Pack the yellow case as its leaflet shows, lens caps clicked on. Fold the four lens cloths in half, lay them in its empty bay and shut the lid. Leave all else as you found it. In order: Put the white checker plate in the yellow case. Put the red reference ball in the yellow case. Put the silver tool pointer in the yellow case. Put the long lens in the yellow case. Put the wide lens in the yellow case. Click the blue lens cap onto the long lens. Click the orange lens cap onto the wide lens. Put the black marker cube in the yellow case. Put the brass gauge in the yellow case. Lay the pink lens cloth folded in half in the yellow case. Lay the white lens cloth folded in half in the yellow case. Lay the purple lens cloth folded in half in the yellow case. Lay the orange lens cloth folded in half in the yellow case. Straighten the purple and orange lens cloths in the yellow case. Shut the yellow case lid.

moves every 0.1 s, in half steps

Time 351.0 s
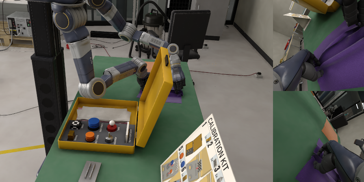C530 R519690583526597500505498600002t516535621i517559622m506544571r490540563l479539557e458643497 L566690581525597497506501600009t515470624i515436625m506456574r490460566l478461560e491627643

R497494503t499486503i498513503m500500502r500500502l500500502
R499494501t498481505i497518505m500500502r500500502l500500502
R500496503t498483504m500500502
Rt499496501i499503501m500500502r500500502l500500502 Lt500505500
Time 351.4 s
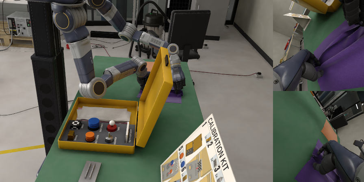C530 R519689583526597500505498600020t515523624i515572625m506544573r490540565l479539558e459643497 L566690581525597497506501600009t515470625i515436625m506456574r490460566l478461560e491627643

Rt500501500i500499500
Rt500504500i500497500
Rt501506500
R497500500t501512498i501490498m500500498r500500498l500500498 Lt500499500i500502500
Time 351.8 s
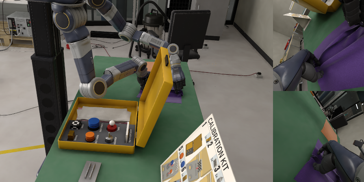C530 R519689583526597500505498600016t515525624i515570625m506543574r490540566l479539560e459643498 L566690581525597497506501600011t515472624i515436625m506456574r490460566l478461560e491627643

Rt500502500i500497500m500501500r500500499l501500500 Lt501493499i501506499m500500498r500500498l501500498
Rt500497500m500500501r500500501 Lt501489497i501510497m500500497r500500497
Rt500497501r500500501l500500501 Lt501491498i501507498m500500497r500500497l501499497
Rt500505499i500495499m500500499r500500499l500500499 Lt500497500i500501500m500500497r500500497
